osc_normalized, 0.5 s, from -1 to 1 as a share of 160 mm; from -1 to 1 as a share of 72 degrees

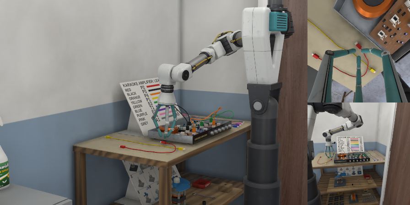R 506 -84 886, 6 1 -100, -99 -16 -6, 20, tips 0 -17 199, 14 8 199, -14 8 199. Base. Camera -606 1649 1345, 55 -82 -15, -83 -56 0

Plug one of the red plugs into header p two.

[0.102, -0.049, 0.004, 0.005, -0.019, -0.106, 0.73, 0.000, 0.000, 0.000, 0.000, 0.000, 0.000, 0.000, 0.000, 0.000, 0.000, 0.000, 0.000]
